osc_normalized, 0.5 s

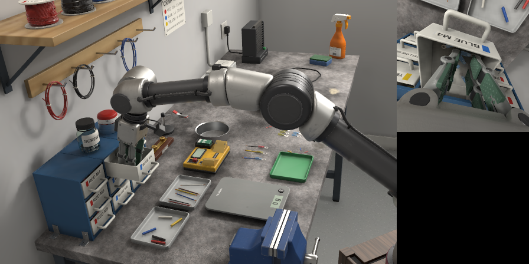R 822 -621 1072, 19 -18 -97, 70 71 0, 22. Camera 1026 499 1737, -31 -83 -47, -92 39 -8

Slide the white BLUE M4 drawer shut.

[-0.068, 0.047, 0.368, -0.010, -0.004, 0.000, 0.60]
